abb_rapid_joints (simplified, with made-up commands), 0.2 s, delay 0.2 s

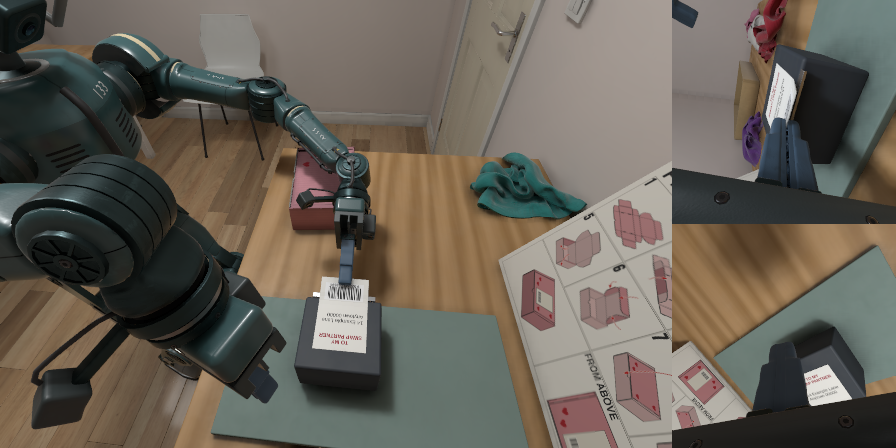R joints 122 30 -117 56 -73 81 -57, 641 -292 209, 32 -7 -94, -93 18 -33, 0. L joints 84 10 -92 45 -18 42 7, 659 -85 99, 23 -94 -26, -6 25 -97, 0. Torso joints 308. Base. Camera 744 -352 539, -23 63 -74, 94 33 -2
T_ROB_R: MoveAbsJ [121.5,30.1,-117.4,56.3,-72.8,80.7,-57.4], v10, fine, tool0;
T_ROB_R: g_MoveTo 0.0;
T_ROB_L: MoveAbsJ [83.6,10.3,-91.9,45.1,-17.6,41.5,7.3], v10, fine, tool0;
T_ROB_L: g_MoveTo 0.0;
Set_torso [308.4];
Set_base [0.0,0.0,0.0];

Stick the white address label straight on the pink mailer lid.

T_ROB_L: MoveAbsJ [88.0,12.0,-92.8,48.0,-18.1,41.4,12.2], v150, fine, tool0;
Set_base [0.0,0.1,0.0];
